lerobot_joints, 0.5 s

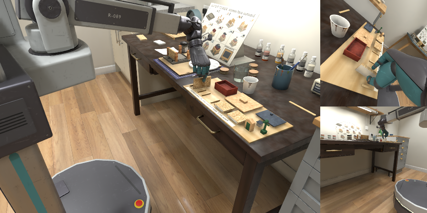R joints 7 75 108 -35 -88 112, 584 -175 817, 1 0 -100, -40 -91 -1, 8, tips 15 28 122, 15 67 123, 6 36 87, -8 31 79, -18 32 71. Torso joints 667. Base. Camera -150 -777 1267, 53 65 -54, 77 -64 -2
{"j1.pos": 6.9, "j2.pos": 75.2, "j3.pos": 107.6, "j4.pos": -34.8, "j5.pos": -87.7, "j6.pos": 112.4, "grip.pos": 9, "thumb_x.pos": 15.4, "thumb_y.pos": 28.2, "thumb_z.pos": 122.2, "index_x.pos": 15.0, "index_y.pos": 67.1, "index_z.pos": 122.8, "middle_x.pos": 6.3, "middle_y.pos": 35.9, "middle_z.pos": 86.9, "ring_x.pos": -8.5, "ring_y.pos": 31.2, "ring_z.pos": 78.5, "little_x.pos": -18.3, "little_y.pos": 31.9, "little_z.pos": 70.6, "t1.pos": 667.2, "forward.pos": 0.0, "left.pos": 0.0, "turn_left.pos": 0.0}

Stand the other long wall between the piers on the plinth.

{"j1.pos": 6.9, "j2.pos": 75.1, "j3.pos": 107.7, "j4.pos": -34.9, "j5.pos": -87.6, "j6.pos": 112.5, "grip.pos": 8, "thumb_x.pos": 14.8, "thumb_y.pos": 29.7, "thumb_z.pos": 122.2, "index_x.pos": 15.0, "index_y.pos": 65.7, "index_z.pos": 122.6, "middle_x.pos": 6.3, "middle_y.pos": 36.0, "middle_z.pos": 87.2, "ring_x.pos": -9.3, "ring_y.pos": 31.4, "ring_z.pos": 77.9, "little_x.pos": -17.4, "little_y.pos": 32.5, "little_z.pos": 70.3, "t1.pos": 667.2, "forward.pos": 0.1, "left.pos": 0.2, "turn_left.pos": 0.0}
